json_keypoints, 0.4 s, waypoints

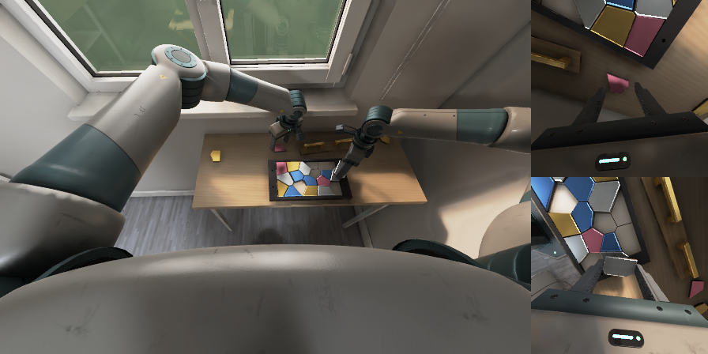R 490 -334 64, 0 0 -100, 86 -52 0, 75. L 636 -78 48, 17 12 -98, -55 83 0, 70. Base. Camera 121 -5 700, 47 -1 -88, -2 -100 0
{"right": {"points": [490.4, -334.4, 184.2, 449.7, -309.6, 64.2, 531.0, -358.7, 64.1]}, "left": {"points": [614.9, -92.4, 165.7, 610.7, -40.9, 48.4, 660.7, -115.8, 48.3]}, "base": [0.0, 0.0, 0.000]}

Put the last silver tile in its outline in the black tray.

{"right": {"points": [522.7, -300.8, 183.6, 513.4, -259.2, 63.6, 533.8, -341.8, 63.5]}, "left": {"points": [614.8, -92.7, 162.0, 610.6, -41.0, 44.8, 660.7, -115.9, 44.6]}, "base": [0.0, 0.1, 0.000]}
